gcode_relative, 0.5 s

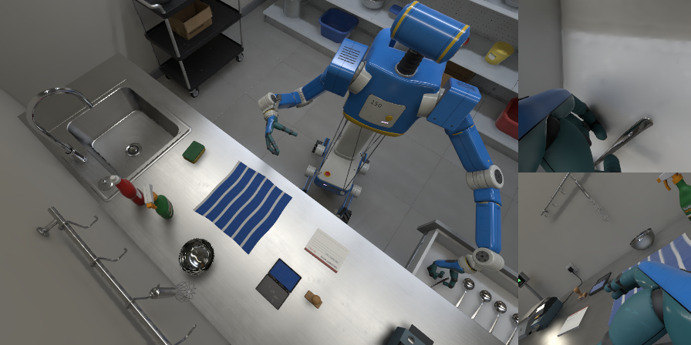R 444 -314 1040, 28 95 -11, 96 -29 -1, 96, tips 15 -12 123, 21 106 124, 4 106 125. L 636 505 783, 73 15 -66, 31 79 52, 14, tips 17 -24 107, 18 -62 108, 7 -45 64. Base. Camera 1007 -168 1951, -38 -18 -90, -44 90 1

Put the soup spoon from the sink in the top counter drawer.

T2 G91 G1 X-0.1 Y0.0 Z6.9 A0.0 B0.0 C0.0 S25.7
T2 M100 (thumb) 0.5 -2.4 -0.7
T2 M100 (index) -1.2 -2.9 0.0
T2 M100 (middle) 0.0 0.8 6.8
